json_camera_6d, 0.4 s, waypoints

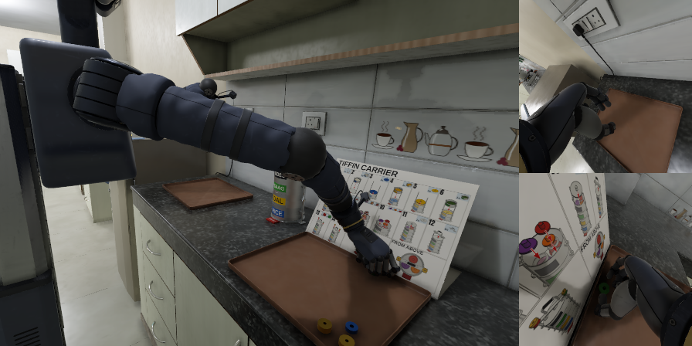R 316 270 715, 12 93 35, 61 21 -77, 20, tips 17 22 106, 17 72 108, 6 44 74, -10 40 66, -21 39 59. L -200 -190 1234, -4 97 24, -4 23 -97, 31, tips 14 -23 124, 24 -70 125, 6 -70 125, -10 -40 66, -22 -39 60. Base. Camera 426, 4 -97 -23
{"right": {"position": [0.316, 0.270, 0.715], "rotation": [0.784, -0.307, 0.540, 0.609, 0.208, -0.766], "gripper": 0.020, "thumb": [0.017, 0.022, 0.106], "index": [0.017, 0.072, 0.108], "middle": [0.006, 0.044, 0.074], "ring": [-0.010, 0.040, 0.066], "little": [-0.021, 0.039, 0.059]}, "left": {"position": [-0.200, -0.190, 1.234], "rotation": [0.998, 0.047, -0.033, -0.043, 0.234, -0.971], "gripper": 0.031, "thumb": [0.014, -0.023, 0.124], "index": [0.024, -0.070, 0.125], "middle": [0.006, -0.070, 0.125], "ring": [-0.010, -0.040, 0.066], "little": [-0.022, -0.039, 0.060]}, "base": [0.000, 0.000, 0.000]}

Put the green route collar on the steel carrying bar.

{"right": {"position": [0.316, 0.280, 0.718], "rotation": [0.783, -0.308, 0.540, 0.609, 0.207, -0.766], "gripper": 0.021, "thumb": [0.017, 0.022, 0.107], "index": [0.017, 0.072, 0.108], "middle": [0.006, 0.044, 0.074], "ring": [-0.010, 0.040, 0.066], "little": [-0.021, 0.039, 0.059]}, "left": {"position": [-0.200, -0.190, 1.234], "rotation": [0.998, 0.047, -0.033, -0.043, 0.234, -0.971], "gripper": 0.031, "thumb": [0.015, -0.023, 0.124], "index": [0.024, -0.070, 0.125], "middle": [0.005, -0.070, 0.125], "ring": [-0.010, -0.040, 0.066], "little": [-0.021, -0.039, 0.060]}, "base": [0.000, 0.000, 0.000]}
